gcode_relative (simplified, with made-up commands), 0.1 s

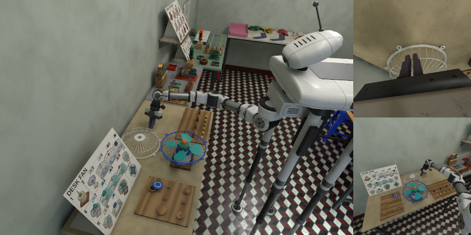R 879 -215 49, 17 35 -92, -90 44 0, 7. Base. Camera 732 970 1044, -1 -79 -61, -100 -2 5

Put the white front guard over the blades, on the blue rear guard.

G91 G1 X-0.2 Y0.0 Z-2.4 A0.0 B0.0 C0.0 S8.7
